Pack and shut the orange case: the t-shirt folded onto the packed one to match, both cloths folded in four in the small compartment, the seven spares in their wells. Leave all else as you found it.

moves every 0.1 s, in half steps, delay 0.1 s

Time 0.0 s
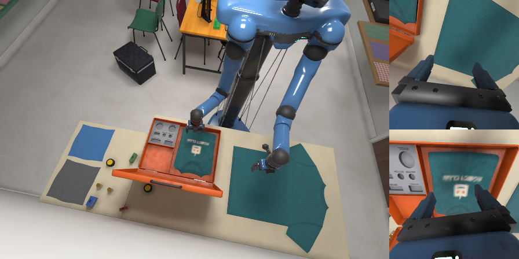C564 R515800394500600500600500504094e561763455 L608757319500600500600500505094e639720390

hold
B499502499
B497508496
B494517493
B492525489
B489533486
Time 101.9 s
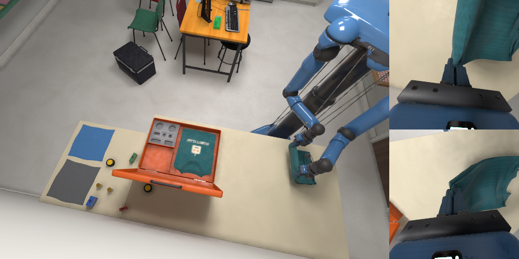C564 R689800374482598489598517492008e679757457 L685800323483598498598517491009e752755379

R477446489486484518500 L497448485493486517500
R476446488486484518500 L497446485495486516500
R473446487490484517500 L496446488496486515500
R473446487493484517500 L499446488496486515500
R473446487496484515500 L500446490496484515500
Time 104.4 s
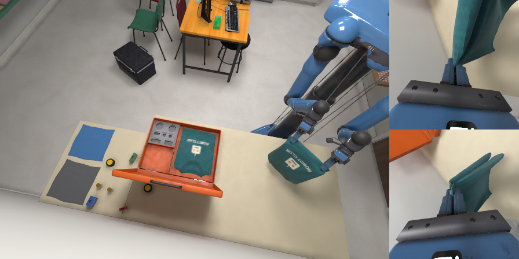C564 R652742356464577447556563554008e678756440 L687742320457577453556564553008e753755382

R484484492500492507500 L499484506500490503500
R486486491502494506500 L499486506500490503500
R487488492502494506500 L499488506500490503500
R487490492502494506500 L499490506500490503500
R487490492502494506500 L500490507500492503500
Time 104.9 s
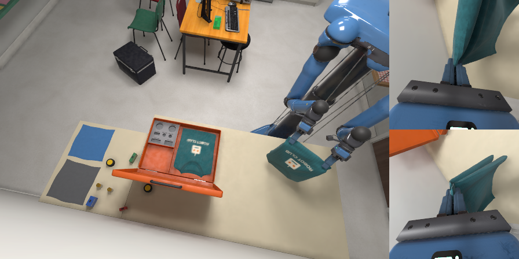C564 R648738354463576446549565558008e676755435 L687738321460576449549565557008e751755382

R488490494502494506500 L500490507500492503500
R490490493502494506500 L499492506500492503500
R490492493502496506500 L499492506500492503500
R491494494501496504500 L499492506500492503500
R493496497
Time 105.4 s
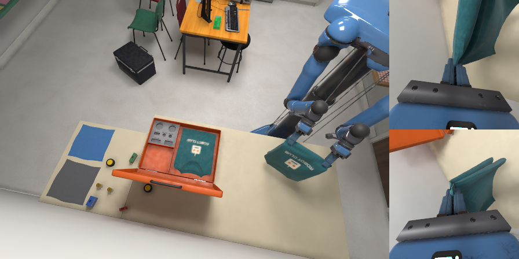C564 R645736352462575446543566561008e675754433 L686736322462575446544567560008e750755382

hold
hold
hold
hold
hold
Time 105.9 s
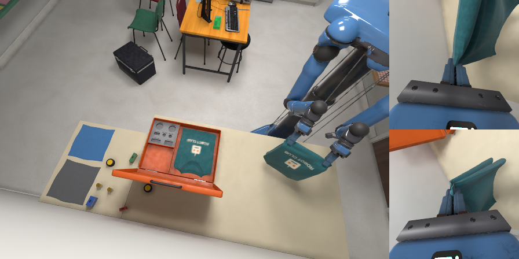C564 R644736351462575445542567562008e675754432 L686736323462574445542567561008e750755382

hold
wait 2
B501498500
B501493502
B502488504
B503483505
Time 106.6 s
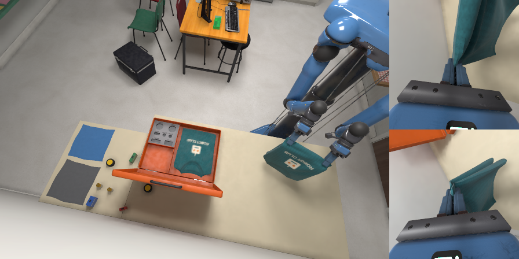C564 R643736351462575445542567562008e674754433 L686736323462574445542567561008e749755383

B505477507
B506472509
B507468510
B507463511
R500498500 B508458513
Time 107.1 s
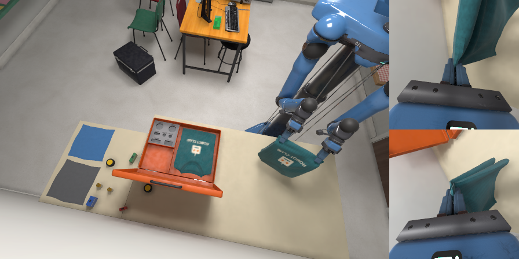C564 R630736355464575444539567563008e657754437 L673736328464574444540567563008e734755390

B509455515
B511451516
B511447517
B512444517
B512441518
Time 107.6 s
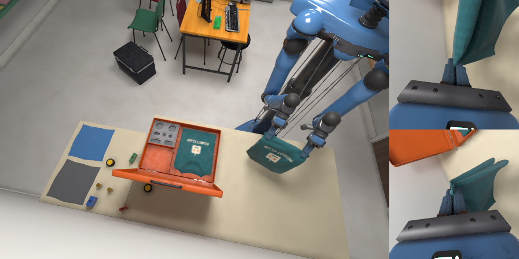C564 R609735359468575442535567566008e631754443 L654736335468574441536567565008e711755401

B513438520
B514436521
B514434521
B514433521
B514432521
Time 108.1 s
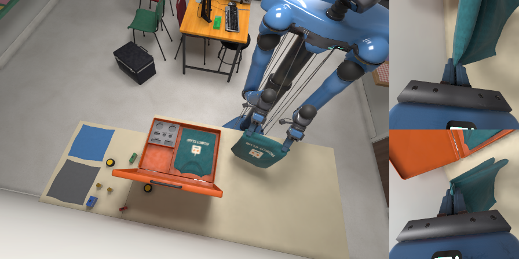C564 R582735363473575439530567568008e598754448 L629736343473574439531567568008e680755413

B515431522
B515431522
B515431522
B514432521
B514433521
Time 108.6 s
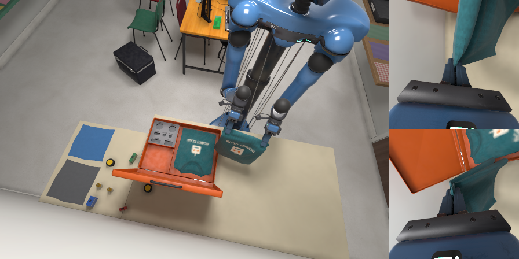C564 R552736365478575437524567570008e561754451 L600736348478574437525567570008e646755422

B514434521
B514436520
B513438519
B512441519
B512444518
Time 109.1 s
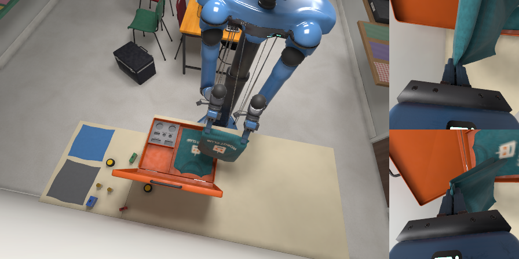C564 R525736364483575436519567572008e527754451 L574736351483574435519567572008e614755429

B511447517
B510451516
B509455514
B509459512
B508463511
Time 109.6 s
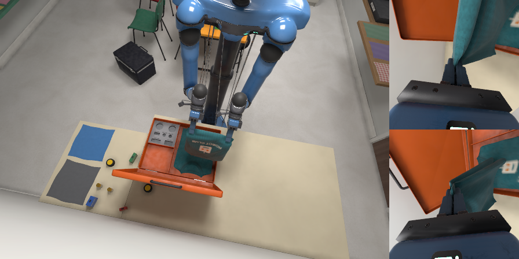C564 R507736362486575435515567573008e506754449 L556736352486574435515567573008e594755431

B506468510
B505473509
B504478507
B503483506
B502488504
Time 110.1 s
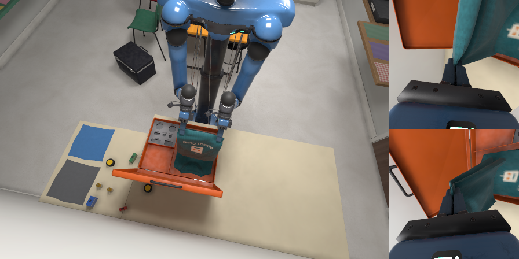C564 R494736360489575434512567574008e489754447 L544736352489574434513567573008e577755433

B502494502
hold
hold
hold
hold
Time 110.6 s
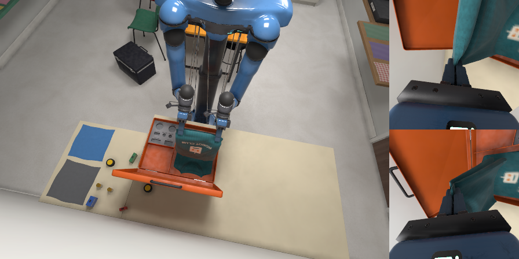C564 R494736360489575434512567574008e487754446 L544736352489574434512567573008e576755433

hold
hold
hold
hold
hold
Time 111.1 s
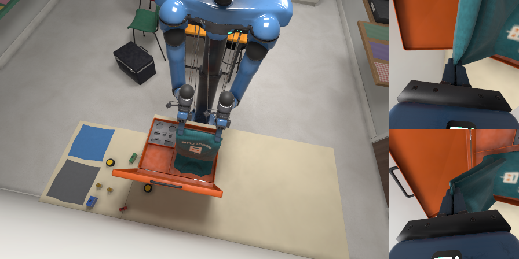C564 R493736360489575434512567574008e487754447 L544736352489574434513567573008e576755433

hold
hold
hold
hold
hold
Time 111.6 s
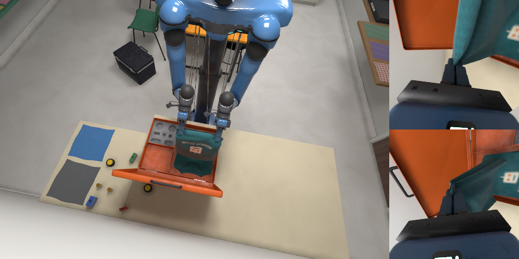C564 R494736360489575434512567574008e487754446 L544736352489574434512567573008e576755433

hold
hold
R498504494 L499504491
R495508486 L497508482
R493510480 L496510478501498502500
R494512475 L494510475
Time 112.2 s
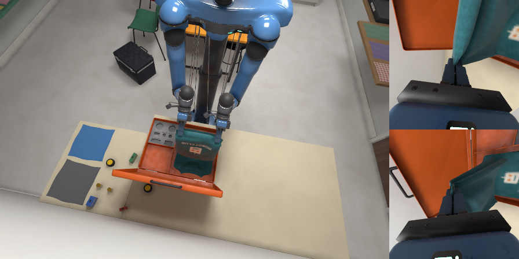C564 R493737358489575434512567574008e487754446 L543737349489574434512567573008e576754432

R493512470502500499500 L493514470502500499500
R492514469 L494516468
R491516464503500500500 L493516463503500500500
R492518461 L492518461
R491520457 L492520459
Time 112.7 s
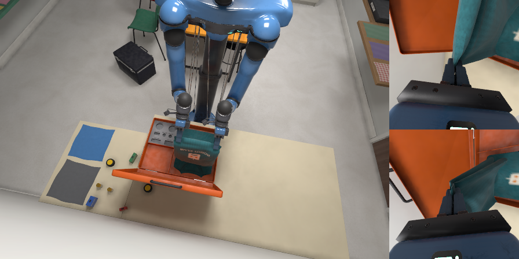C564 R491741349489576436513565575008e486753441 L541741340489576436512565575008e574753427

R491520457503500500500 L493518456502500499500
R493518456 L493518456503500500500
R494518458502498499500 L492518459503500500500
R492518461 L493518463
R493514466503500500500 L494514465
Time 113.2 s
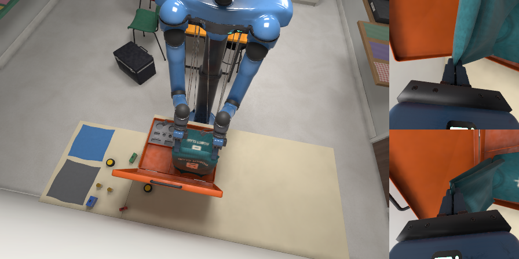C564 R489747336490577437513563576008e486751435 L539747328489578438513563576008e573751421

R496512471 L496512471503498500500
R496510474 L497510475
R495510479 L496510478
R497506482500500500500 L497508482500500500500
R498504487502500499500 L497504485
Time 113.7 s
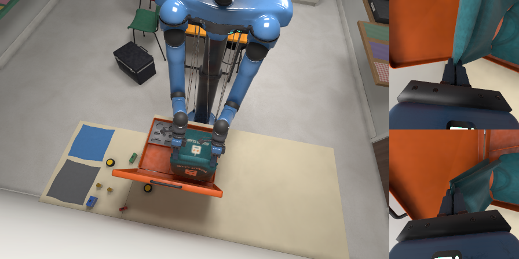C564 R487751329490578439513562577008e486749431 L538751320490578439512562577008e571749417

R497506490 L499504488502500499500
R500502493 L500502493
hold
hold
hold
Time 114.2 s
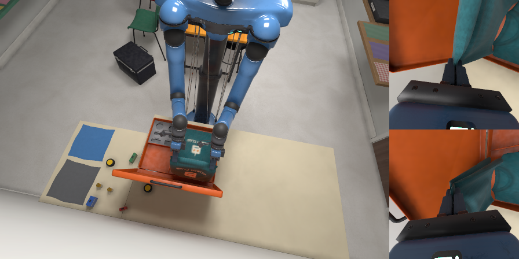C564 R487752326490579439513562578008e486748429 L537752318490579439513561578008e571748415

hold
hold
R500498503 L502498503
hold
hold
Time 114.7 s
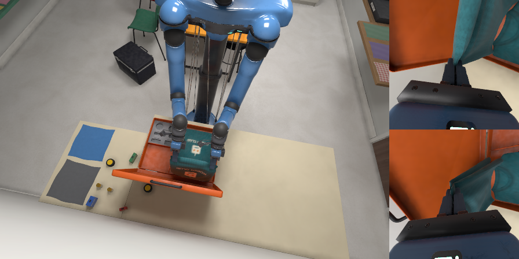C564 R487751327490579439513562578008e486748429 L538751318490579439513561578008e571748415

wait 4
R500504503 L501504504
R500510507 L500510507
R501512509 L501512509
R501512509 L501512509
R501514509 L501512509
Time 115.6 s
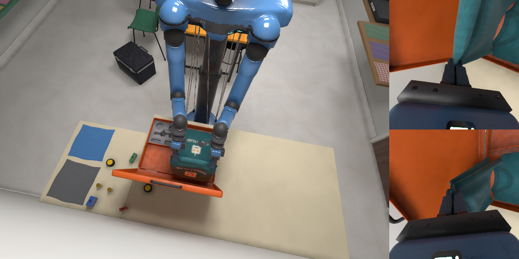C564 R487754328490579439513562578008e485749432 L538754320490579439513561578008e572749418

R501514509 L501514509
R503514510 L503516510
R501516512 L503516510
R502516513 L502516513
R503518515 L503516515
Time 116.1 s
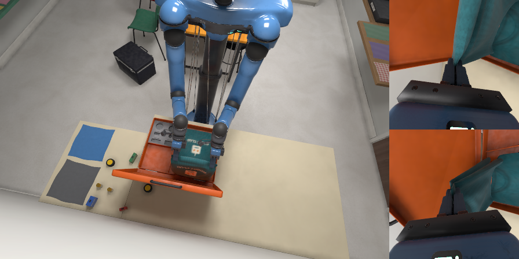C564 R488758330490579439513562578008e485751436 L538758322490579439513561578008e574751422

R502520516 L502518516
R502520516 L503520518
R502522520501500502500 L504522519
R504522522 L504524522
R503524525 L503526525
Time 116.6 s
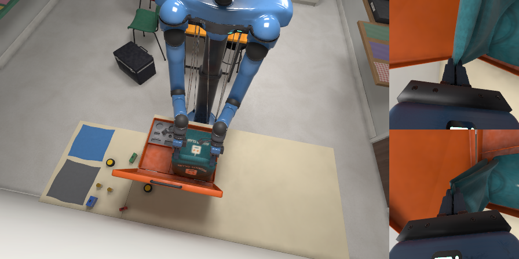C564 R488763335490579439513562578008e485753441 L539763326490579439513561578008e575753426

R504526526502498499500 L504526526
R505528531 L507526530503500500500
R506528532503500500500 L506528532
R507532534 L505530534
R506534535 L506532535502500499500
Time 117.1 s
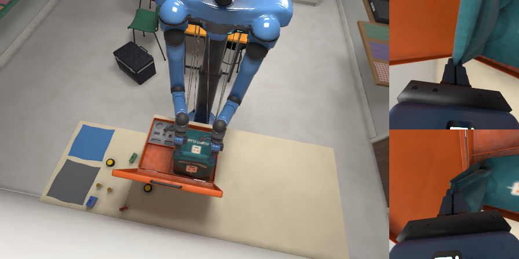C564 R489771342490580440513561578008e484755450 L540771334490580440513561578008e579755435

R505532538502500499500 L507534540503500500500
R508532541503500500500 L508534541503500500500
R506536542503500500500 L508536541503500500500
R507538544 L507536544
R507536544504498499500 L507536544503500500500
